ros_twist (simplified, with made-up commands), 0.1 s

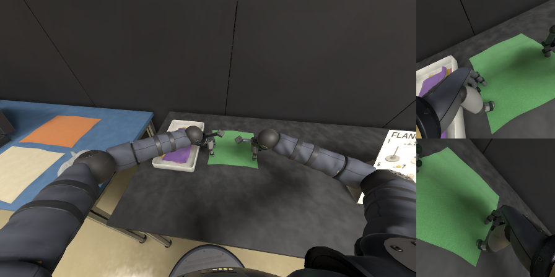R 528 -301 17, -10 -6 -99, 96 -28 -8, 28, tips 15 17 124, 15 76 125, 6 44 74, -10 40 66, -21 39 59. L 582 -105 17, -16 -28 -95, -96 27 8, 27, tips 15 -17 124, 15 -76 125, 7 -43 74, -10 -40 65, -21 -39 59. Base. Head -8 46. Camera 129 -11 582, 69 -10 -72, -14 -99 0

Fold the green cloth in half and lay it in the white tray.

right_twist: {linear: {x: 0.011, y: -0.012, z: -0.011}, angular: {x: 0.00, y: 0.00, z: 0.00}}
right_gripper: {position: 0.027}
right_thumb: {thumb_x: 0.000, thumb_y: 0.000, thumb_z: 0.000}
right_index: {index_x: 0.000, index_y: 0.000, index_z: 0.000}
right_middle: {middle_x: 0.000, middle_y: 0.000, middle_z: 0.000}
right_ring: {ring_x: 0.000, ring_y: 0.000, ring_z: 0.000}
right_little: {little_x: 0.000, little_y: 0.000, little_z: 0.000}
left_twist: {linear: {x: 0.012, y: 0.003, z: 0.000}, angular: {x: 0.00, y: 0.00, z: 0.00}}
left_gripper: {position: 0.028}
left_thumb: {thumb_x: 0.000, thumb_y: 0.000, thumb_z: 0.000}
left_index: {index_x: 0.000, index_y: 0.000, index_z: 0.000}
left_middle: {middle_x: 0.000, middle_y: 0.000, middle_z: 0.000}
left_ring: {ring_x: 0.000, ring_y: 0.000, ring_z: 0.000}
left_little: {little_x: 0.000, little_y: 0.000, little_z: 0.000}
cmd_vel: {linear: {x: 0.000, y: 0.000}, angular: {z: 0.00}}
head: {pan: 0.00, tilt: 0.00}
